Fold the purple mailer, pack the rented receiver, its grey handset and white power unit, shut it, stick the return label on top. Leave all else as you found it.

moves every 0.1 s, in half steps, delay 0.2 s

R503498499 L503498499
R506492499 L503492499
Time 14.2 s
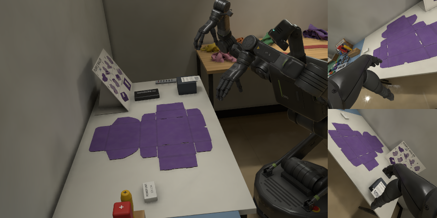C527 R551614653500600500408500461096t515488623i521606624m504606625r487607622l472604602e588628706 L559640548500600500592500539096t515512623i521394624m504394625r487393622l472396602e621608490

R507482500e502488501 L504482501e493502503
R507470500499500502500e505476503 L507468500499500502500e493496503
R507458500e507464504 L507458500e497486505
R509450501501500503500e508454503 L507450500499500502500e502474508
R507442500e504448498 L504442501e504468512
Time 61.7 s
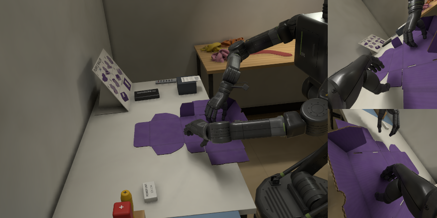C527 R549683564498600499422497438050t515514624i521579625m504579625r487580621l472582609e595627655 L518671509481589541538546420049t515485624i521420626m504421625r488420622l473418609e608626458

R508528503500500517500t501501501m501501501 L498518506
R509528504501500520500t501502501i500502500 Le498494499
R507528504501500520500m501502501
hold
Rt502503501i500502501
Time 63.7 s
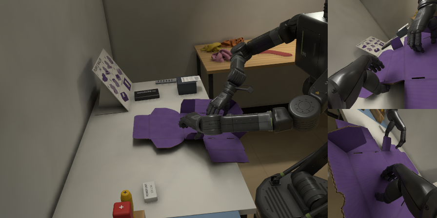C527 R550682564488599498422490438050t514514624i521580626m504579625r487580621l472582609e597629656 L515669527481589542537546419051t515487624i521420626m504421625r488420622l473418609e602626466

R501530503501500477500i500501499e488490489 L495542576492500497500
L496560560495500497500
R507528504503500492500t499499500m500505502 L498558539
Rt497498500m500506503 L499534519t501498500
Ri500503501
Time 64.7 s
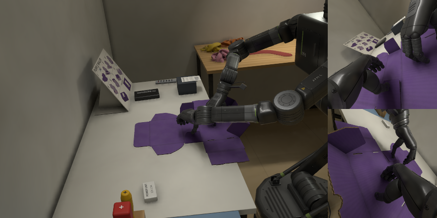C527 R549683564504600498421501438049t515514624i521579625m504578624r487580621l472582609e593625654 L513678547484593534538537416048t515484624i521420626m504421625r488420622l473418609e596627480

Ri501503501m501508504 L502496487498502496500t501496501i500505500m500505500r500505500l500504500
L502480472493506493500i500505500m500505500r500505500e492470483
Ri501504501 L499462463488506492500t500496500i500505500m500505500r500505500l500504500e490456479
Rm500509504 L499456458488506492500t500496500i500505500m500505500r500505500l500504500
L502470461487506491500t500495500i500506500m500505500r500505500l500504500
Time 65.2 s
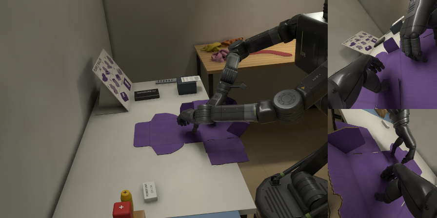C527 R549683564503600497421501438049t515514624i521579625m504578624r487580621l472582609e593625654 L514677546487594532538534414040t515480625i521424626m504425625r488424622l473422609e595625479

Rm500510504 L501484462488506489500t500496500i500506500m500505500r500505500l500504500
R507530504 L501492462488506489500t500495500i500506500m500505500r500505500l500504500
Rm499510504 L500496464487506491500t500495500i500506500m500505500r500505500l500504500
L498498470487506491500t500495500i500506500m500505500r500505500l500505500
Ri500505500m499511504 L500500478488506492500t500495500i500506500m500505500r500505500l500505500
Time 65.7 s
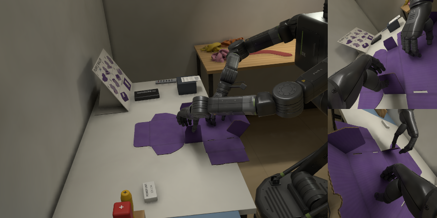C527 R549682564503600497421501438049t515514624i521579626m504578625r487580621l472582609e593625654 L514670536496597522536522409026t515475625i521433626m504433625r488432622l473428609e593617476

L500502483488506492500t500495500i500506500m500505500r500505500l500505500
Rm500512504 L500502486490506493500t500495500i500506500m500505500r500505500l500505500
L501504488492504494500t500495500i500506500m500505500r500505500l500505500
Rm500513504 L502502494t500494500i500506500m500505500r500505500l500505500
Ri500501500 L502504497t500499500i500506500m500505500r500501500l500506500
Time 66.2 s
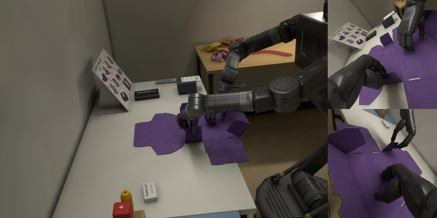C527 R549682564503600497422501438051t515514624i521581626m504578625r487580621l472582609e593625654 L515671530503599512532511406011t515467625i521442626m504440626r488439622l473435609e591613479

Rm500514504 L502504497498500499500m500506499l500506500
L502506497t501493498i499503498m500501499r500503499l500508500
Ri500499500 L502504497t502485495i499506497m500501498l500508500
Rm500515504 Lt503478492i499508496m500503498r500503499
Lt503478492i499508497m500505498r501504498
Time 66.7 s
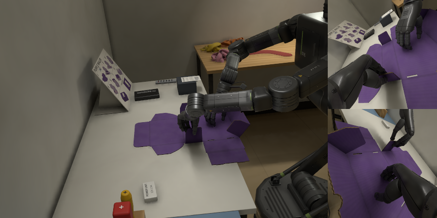C527 R549682564503600498422501438051t515514624i521582626m504578625r487580621l472582609e593625654 L516671528504599509531508405001t514465625i521450625m504446625r487441622l472445610e591613479

Ri500498500m500516504 Lt503480492i499509496r501505498
Lt504481493
Ri500497500 Lm501506497
Rm500517504
hold
Ri500497500m500518504 L507498500497498505500t504483494i500507497m500505498
L526490501493498517500t504485495m500504498r500504498
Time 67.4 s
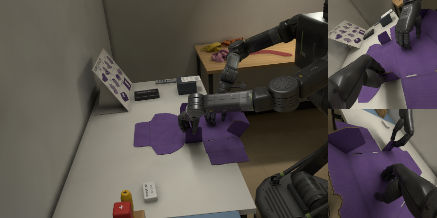C527 R549682564503600498421501438050t515514624i521581626m504578625r487580621l472582609e593625654 L516671528504599509531508405000t514462624i520450625m504446625r487441622l472450609e591613479

Ri499496500 L545484501492498526500t504487495i500506497e545484405
Ri499496499m500519504 L557486505493500532500t504487496i500505498e549480405
L560492507493502532500t505488496m500503498r501503499
Rm499520504 L564500509493502532500m500503499
Ri500501500m499521504 L563510511493504532500t507488497r500502499
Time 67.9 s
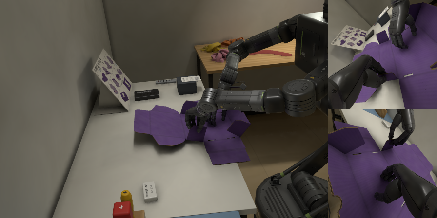C527 R549683564503600497422501438048t515514624i521578625m504577625r487580621l472582609e593625654 L523669528486599504530508405000t512462624i521450625m504446625r487441621l472450609e597611465

Ri501502501 L560520511494504530500t507489497
L557528509494506530500
Rm499521503 L554538510494508530500t507490497i499507497m500504498r500501500
Ri500501500m499521503 L545538509494508523500i499508497
Rm499521503 L527530506
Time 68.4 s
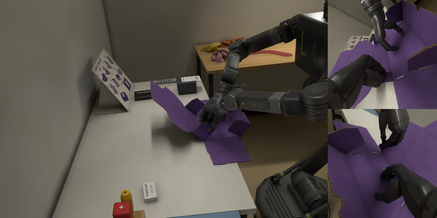C527 R549682564503600498422501438049t515514624i521578626m504578625r487580621l472582609e593625654 L535670530459591499525511404000t513460624i521448625m504445625r487441621l471452609e607609452

Rm499521503 Li499511496l503495502
hold
L501512503499502497500
L502512501
L502512501t503493498i500511496m500505498l502493502
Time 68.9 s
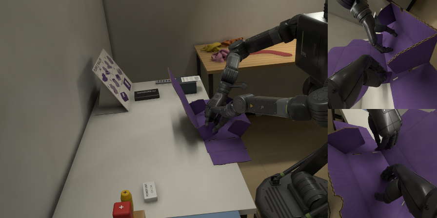C527 R550682564503600498422501438050t515514624i521579625m504579625r487580621l472582609e593625654 L539673531451587500522512403000t515459624i520446626m504444625r487441621l471455608e612613449

R501524506 Lt503492497i500514494m500506497r501502500l503493502
R503490507 L503516502496506492500t503488496i500516493m501507497r501502499l503494502
R506448506 L504518501495512489500i499516493r500503499e483476508
R514416500499502497500 L507522500495516487500t503488495i497515493l503493502e479470510
R531408497497504505500m501489499 L509526497496516485500i496512494r500501500l502491503e484480509
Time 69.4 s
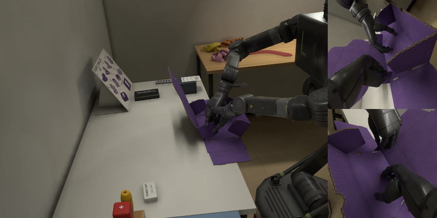C527 R550681565505600499421503438057t515514624i521580625m503593628r487580621l472582609e593625654 L539673531451587500520512403000t516459624i524447626m504445625r488442621l472456607e612612449

R558432493493508514500m501483499 L512530496494516484500t501486494i498511495m500504498l500492503e485492512
R579454490489512524500m501483498 L512532496494516484500e487502513
R595472487485514529500m500491498 L513534499494516484500e488508514
R595480487485516533500 L513536499494518484500
R577512489483512532500 L512534501494514484500
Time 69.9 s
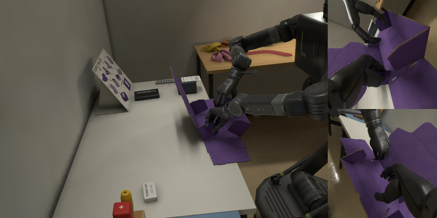C527 R562664563494600493418491444052t515514624i521580625m504582626r487580621l472582609e594621658 L539674530457590505510510401000t515456622i522443627m504444625r488443621l473460605e609607450

R548544494484508528500
R515548496485504526500 L509532504
R487524491485500526500
R471500485488498521500
R465490481490500515500e497504491
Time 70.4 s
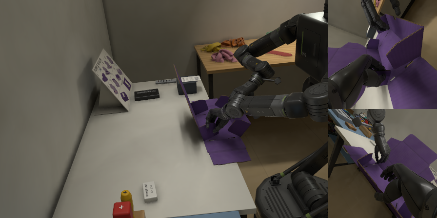C527 R574668560468593482420463453051t515514624i521579625m504580625r487580621l472582609e603635660 L540675530459591507505510401000t515455622i522442627m504443626r488443621l474462604e609608450

R464484475493500510500e485496480
R463484473
R462486470t499501500
R466490472t499502500
R475494480
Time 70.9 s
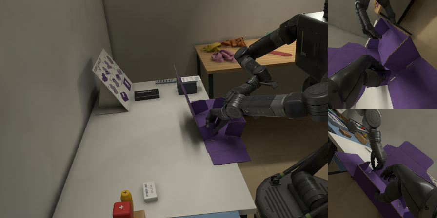C527 R566666554459588476424452455052t515513624i521579625m504580625r487580621l472582609e603637657 L540675530459591507505510401000t515455622i522442627m504443626r488443621l474462604e609608450

Rt500503500
hold
Rt500504500
hold
Rt501504500
hold
Rt501504499 L511532502492506494500t502491497i498515495
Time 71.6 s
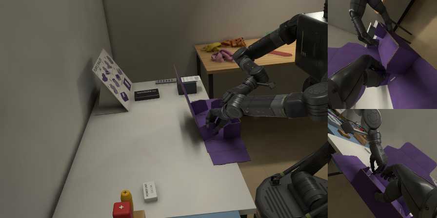C527 R562664550459588476424453455051t515513625i521579625m504580625r487580621l472582609e600636653 L540675530459591507505510401000t515455622i522442627m504443626r488443621l474462604e609608450

L513534502490504508500
L515534503489504519500
L515530503489504527500
L512526503491504528500t501493497i498515495m500506498
Rt499501500 L511520505492504530500
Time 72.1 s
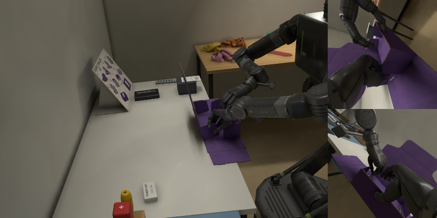C527 R562665550459588476424453455049t516515624i521579625m504580625r487580621l472582609e600636653 L541676530448585505504509400000t515455623i522442627m504443626r488442621l473460605e610608449

L510516507493504532500i498512496l501491503
L509510504493502532500
L508506503494502527500
Rt500501501 Li499511496l504494503
L503500502
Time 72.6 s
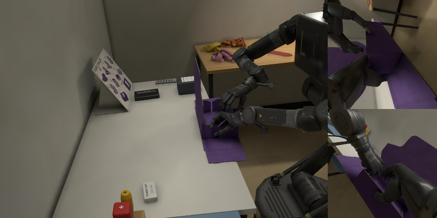C527 R562665550459588476424453455049t515515624i521579625m504580625r487580621l472582609e600636653 L541679530428569504501507400000t515456623i521443627m504442626r487440622l471457606e619620446

L502502501496500502500
Ll507495502
hold
hold
L502502501496500507500i500510497l508495501
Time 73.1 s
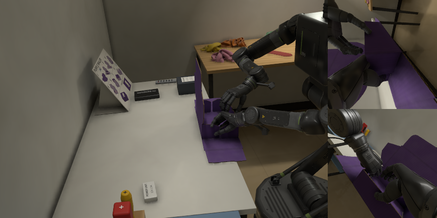C527 R562665551459588476424453455050t515514625i521579625m504580625r487580621l472582609e600636653 L542678530425566504501506400000t515456623i521443627m504442626r487441622l470457607e622624446

Rt499502499 L502500501497500512500
L502500501497500515500
L500500500497500515500
L500500500497500512500
L500502500
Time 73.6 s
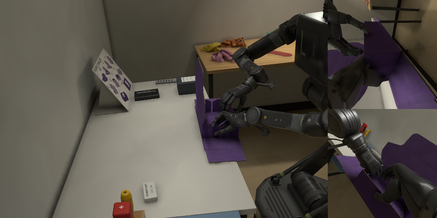C527 R562665550459588476424453455051t515513624i521579625m504580625r487580621l472582609e600636653 L542678530420561503501506400000t516456623i522443627m504442626r488441622l473458606e625628446

hold
Rt499504500 Lt499492497i499509497l507495501
hold
hold
Rt499504500 Lt500488495i498511496m500507497
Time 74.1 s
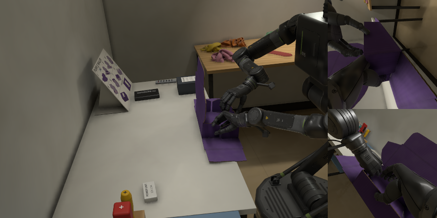C527 R562665550459588476424453455051t515513624i521579625m504580625r487580621l472582609e600636653 L542677530419559503501506400000t516456623i522443627m504442626r488441622l473458606e626629446

Lt502477488i498517493m500510495r500504498l506494502
Rt499504500 L497504501493500500500t503471483i497521491m501512494r500505498
L497504501491500496500t503471483
L497506501490500493500i495522491m501513494l505495502
L499506502488500492500m500512494
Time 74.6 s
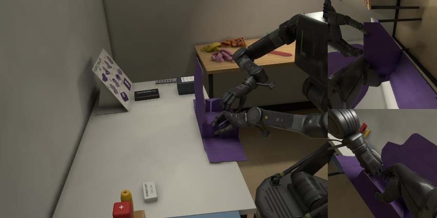C527 R562665551459588476424453455050t515515625i521579625m504580625r487580621l472582609e600636653 L541677530420560502501505400000t517455622i527444627m504443626r487442621l475459605e625628446

L499506502488500492500t500471483i491522490
L498504499487500494500
Rt500500499
hold
Rt501499500 L500506500
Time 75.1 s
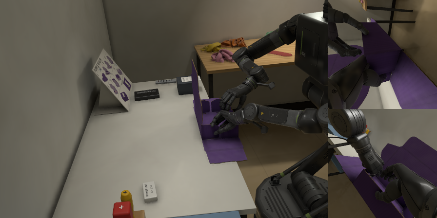C527 R562665551459588476424453455048t514517624i521579625m504580625r487580621l472582609e600636653 L541678530424565498501498400000t517455622i524443627m504443626r487443621l475461605e620624447

L500506500497500498500
Rt500499500
hold
hold
L501506498496500499500t501472484i495524489r501503499
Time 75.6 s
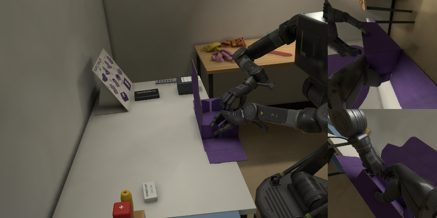C527 R562665550459588476424453455050t515515624i521579625m504580625r487580621l472582609e600636653 L541678531424565498500498400000t517455622i525443627m504443626r487444621l475461605e620624447

R499492504 L501508498496500502500
R502462518501498498500t500500501
R503430538501494498500e489450541
R502432569504486493500e501424580
R501458592509474490500e527410607
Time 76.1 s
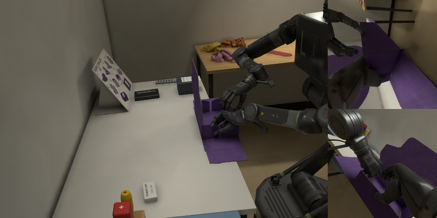C527 R562660552460588476424453454050t515514624i521579625m504580625r487580621l472582609e600635654 L541678531423564499500498400000t516455622i520443627m503443626r488444621l474461605e620624447

R501478607511468488500e551400621
R500484611512464486500
R503492610512466486500
R504498609511468488500 Lt501473485i499524490m501513494
R508512609509474490500
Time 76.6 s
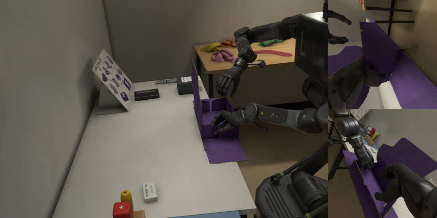C527 R563652578475594476435465432050t515514625i521579625m504580625r487580621l472582609e610609683 L541678531423564498500498400000t516454622i520443627m503443626r488444621l474461605e620624447

R510524610508478491500
R514534608507482493500 L499506497
R513540605509484494500
R515544607509486494500
R516544605509486494500
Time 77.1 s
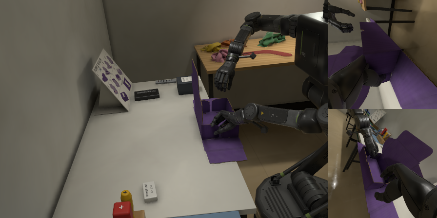C527 R566657602484596479446474420050t515514625i521579625m504580625r487580621l472582609e625597694 L541678531423564498500498400000t516454622i523443627m503444626r488444621l474461605e620624447

R516544605509486494500 Lt499473484m502513493l503493503
R516542605511484495500
R516542605511484495500
R516542605509484494500
R516544605509484494500
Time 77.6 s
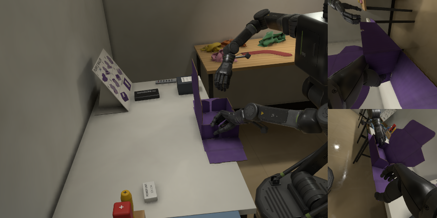C527 R571669631491599485455483412050t515514625i521579625m504580625r487580621l472582609e642596700 L541678531423564498500498400000t516454622i523443627m505443626r488444621l475461605e620625447

R516542605511484495500
R517542603511486495500
R513538598511486495500
R510526564
hold
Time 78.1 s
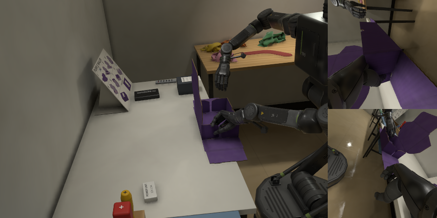C527 R575679654496600491465491407050t515514625i521579625m504580625r487580621l472582609e646596700 L541678531423564498500498400000t516454622i523443627m505443626r488444621l475461605e620625447

Lt499473485l500493503
hold
hold
Ri500508500m500508501r501508500l503501500
Rl502507498
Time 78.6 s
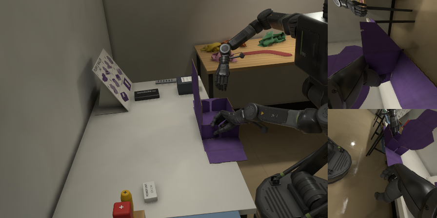C527 R576681660498600493468493406050t515514625i521579625m504580625r487580621l472582609e646596700 L541678531423564498500498400000t516454622i523442627m505443626r488444621l476461604e620625447

Ri500508500m501508501r500508500l500507499 Ll498493504
Ri501508499m501508500r499508500l497506499
Ri501508499m501508500r498508500l497506499
Ri501508499m500508500r499508499l497506498 Ll496493503
Ri501508499m500508500r499508499l498506498
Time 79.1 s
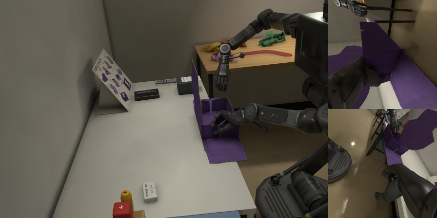C527 R576681660498600493468493406061t515514625i522591625m505591626r487591622l472590608e646596700 L541678531423563499500498400000t516454622i523442627m505443626r488444621l476461605e620625447

Ri501508498m500508499r499508499l498506498
Ri501508498m500508499r499508499l499506497
Ri501508498m500508499r499508498l499506497 Ll495493504
Ri501507498m500508499r500508498l499506497
Ri501507497m500508498r500508498l498506497
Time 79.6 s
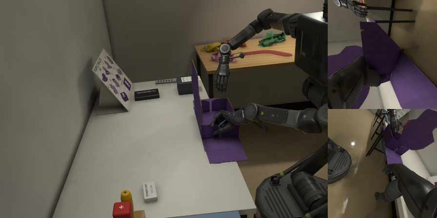C527 R576681660498600493468493406074t515514625i523603623m505603626r486604620l469599604e646596700 L541678531423563499500498400000t516454622i523442627m505443626r488444621l476460604e621625447

Ri500507497m500508498r500507497l498506497
Ri500507497m500508498r499507497l498505497
Ri500507497m500508498r499507497l499505497
R500498500i501507496m500508497r499507497l499503498 Lm500514492l494493504
Ri501507496m500508497r499507497l499502498
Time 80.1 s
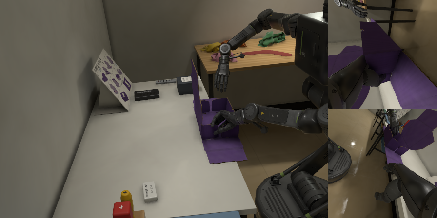C527 R576681660498600493468493406086t515515625i524615618m505617623r485616616l467609599e646596700 L541678531423563499500498400000t516454622i523442627m505443626r488443621l476460604e621625447

Ri501507497m500508497r499507496l499502498
Ri501507496m500508496r500507496
Ri501507496m500507497r500507496l499504497 Lt500474485m502515492l493493504
Ri500507495m500507496r500507496l499504497
R497518508500498500500i500506496m500507496r499507495l499503497
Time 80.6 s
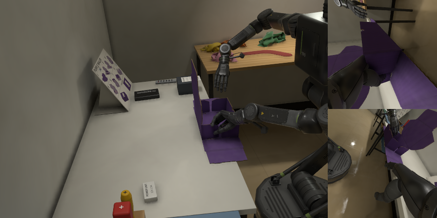C527 R576681661498600493467493406096t515514625i525626612m505629618r484627610l465613596e646596700 L541678531423563499500498400000t516454622i523442627m504443626r488443621l475460604e621625447

R495552525497494501500i500506495m500507495r499506495l499502498e468514493 Lm499514492
R488578521497492501500i501505495m500507495r499505496l499502498e448522487
R480582491494496501500i501505496l499503497
R475550462496498502500i501505495m500503498r500502499
R476504450i500505495m500502499r500502499l500502498
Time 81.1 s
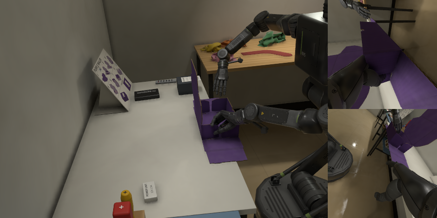C527 R574692664497600491471491405096t515514625i526635606m505639612r483636604l464617592e641599699 L541678531423563499501498400000t516454622i523442627m503443626r488443621l474459605e621625447

R470456455499498502500i500502497m500502499r500502499l499503497
R464430464496494502500i500504495r500502498
R456422468492490502500i501504496m499503498r500502498
R451422462492488502500m499505496r500502498l499502498
R446428454490486501500m498507495r500501499e461488486
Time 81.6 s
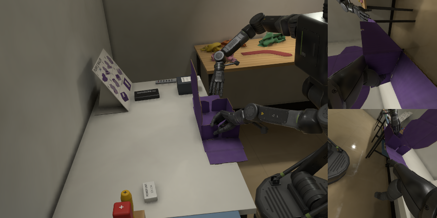C527 R567688655496599488474487404096t515515625i526641599m505639613r483639602l463621588e634601697 L541678531423563498501499400000t516454622i523442628m503443626r488444621l474460604e621625447

R448434445489484502500i499502497m498507494r500501500l499502498e450490481 Lt500475486i497526488m502515492l493492504
R449440439489482502500i497502497m498506495r500501500l500502498
R453448430489482502500i495502497m500505495l500502498
R459458422488484499500m502503498r500502498
R465466416488486499500i494499501m504500500r500503497l499502498
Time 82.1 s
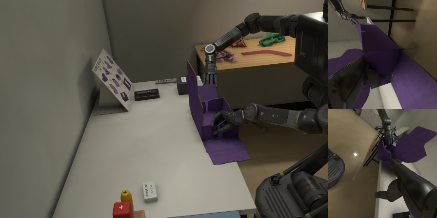C527 R554671641497597477488477403096t515514625i529646594m502646607r483641601l462624585e623599692 L540678530423564498502499400000t515453622i520441627m504444626r488444621l474460604e621625447

R469474409490488501500i494496505m506498503
R476480407493490500500i494495506m506498503
R483488421496494499500m505498503r500501499e466516475
R491496456i494495506m502501500l500499501e485514487
Rm498505496
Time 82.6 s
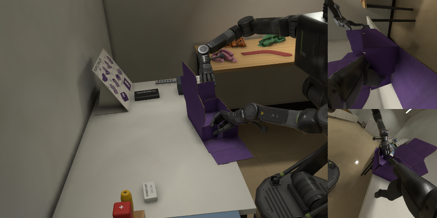C527 R548665622499595469499469405096t515514625i529645595m507643611r483644598l461625583e613601687 L540678530423564497503499400000t515453622i520441627m504444626r488445621l474461603e621625447

Ri502501499m494506494
Ri503502498m494506494l501499501
R501498498m494506494
Rm495505495 Lt500476487l492492505
R495492489497498501500t500499500i497462525m500436521r504446525l508471521
